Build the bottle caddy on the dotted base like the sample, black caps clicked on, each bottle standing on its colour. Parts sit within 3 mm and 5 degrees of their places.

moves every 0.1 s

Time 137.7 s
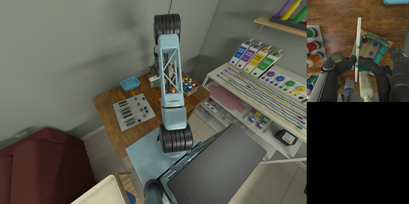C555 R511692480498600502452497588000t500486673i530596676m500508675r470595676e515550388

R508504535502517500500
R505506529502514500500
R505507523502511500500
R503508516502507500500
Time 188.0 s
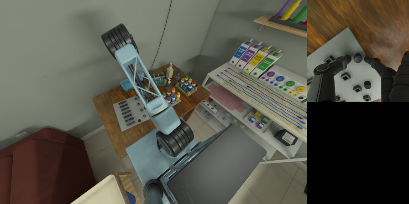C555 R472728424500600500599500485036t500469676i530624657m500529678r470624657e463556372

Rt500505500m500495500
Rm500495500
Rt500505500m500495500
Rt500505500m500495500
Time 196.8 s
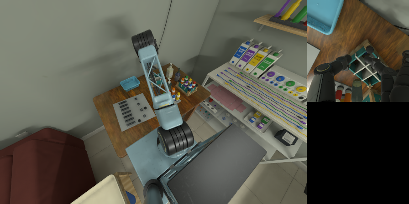C555 R485700489500600502548499588035t500470675i530622659m500529678r470623659e488566392

R491498442499496500500
R491500442499495500500
R491501443499495499500
R492502443499496499500
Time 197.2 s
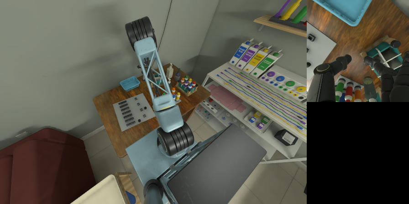C555 R481700466500600502542498591036t500470675i530624657m500529678r470624657e486551381

R492504443498496500500
R492505443499496500500
R491505443499495500500
R491505442499495500500
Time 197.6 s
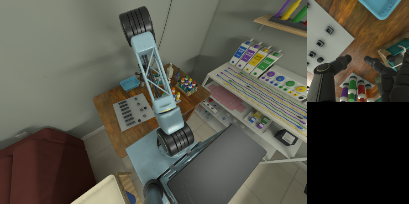C555 R478701443500600502536498593036t500470675i530624657m500529678r470624657e484541371

R492506443499496500500
R492507443499496500500
R491508443499496500500
R491508443499496500500
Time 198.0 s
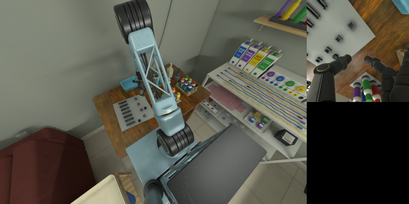C555 R475704420500600502531499595036t500470675i530624657m500529678r470624657e483534363

R491509444499496500500
R492510443499495500500
R492510444499495500500
R492510444499496500500
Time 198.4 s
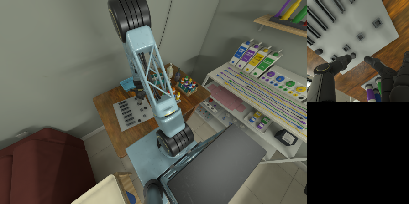C555 R472708397500600501525499597036t500470675i530624657m500529678r470624657e481530358

R491512444499496500500
R491513444499496500500
R492514445499496500500
R493514449499496500500
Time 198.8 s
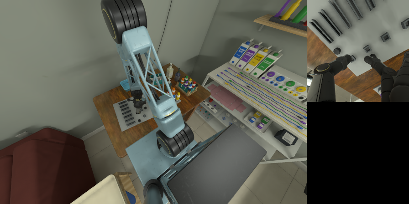C555 R468713375500600501519499598036t500470675i530624657m500529678r470624657e477530355

R494514455499496500500
R495514464
R496513472500498500500
R497512482
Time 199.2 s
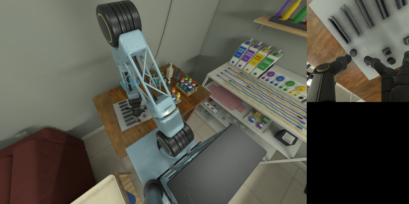C555 R466719359500600501515499599036t500470675i530624657m500529678r470624657e471534356

R498509490
R500505496
R500502499
hold
